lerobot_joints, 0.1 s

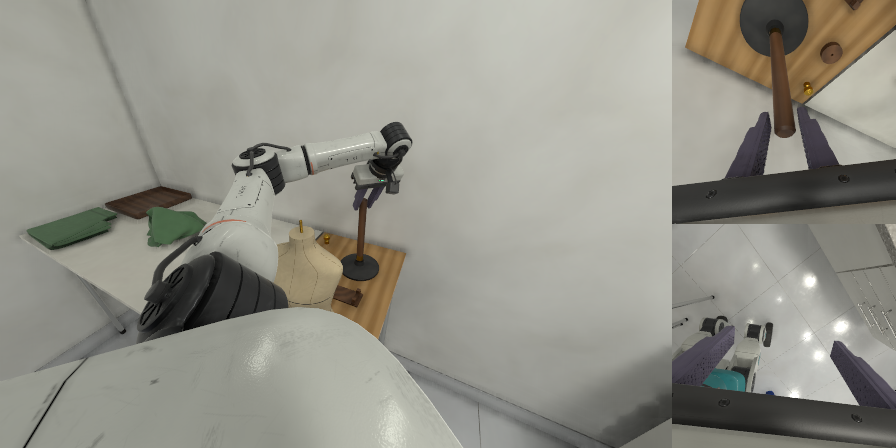R joints -15 130 44 111 134 -95 44, 344 -275 375, 0 0 -100, 0 -100 0, 128. L joints 128 81 -119 88 -118 100 89, 406 673 258, 1 54 -84, -100 2 0, 36. Torso joints 373. Base. Head 70 30. Camera 101 85 567, 29 81 -50, 94 -34 0
{"right_j1.pos": -15.4, "right_j2.pos": 129.6, "right_j3.pos": 44.1, "right_j4.pos": 110.9, "right_j5.pos": 133.9, "right_j6.pos": -94.8, "right_j7.pos": 43.9, "right_grip.pos": 100, "left_j1.pos": 127.5, "left_j2.pos": 81.3, "left_j3.pos": -118.5, "left_j4.pos": 88.0, "left_j5.pos": -117.7, "left_j6.pos": 100.0, "left_j7.pos": 89.1, "left_grip.pos": 28, "t1.pos": 372.7, "forward.pos": 0.0, "left.pos": 0.0, "turn_left.pos": 0.0, "pan.pos": 70.1, "tilt.pos": 30.2}

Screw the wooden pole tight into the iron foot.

{"right_j1.pos": -15.4, "right_j2.pos": 129.6, "right_j3.pos": 44.1, "right_j4.pos": 110.9, "right_j5.pos": 133.9, "right_j6.pos": -94.8, "right_j7.pos": 43.9, "right_grip.pos": 100, "left_j1.pos": 127.3, "left_j2.pos": 80.5, "left_j3.pos": -116.7, "left_j4.pos": 81.3, "left_j5.pos": -110.8, "left_j6.pos": 99.7, "left_j7.pos": 84.1, "left_grip.pos": 28, "t1.pos": 372.7, "forward.pos": 0.0, "left.pos": 0.0, "turn_left.pos": 0.0, "pan.pos": 70.0, "tilt.pos": 30.1}
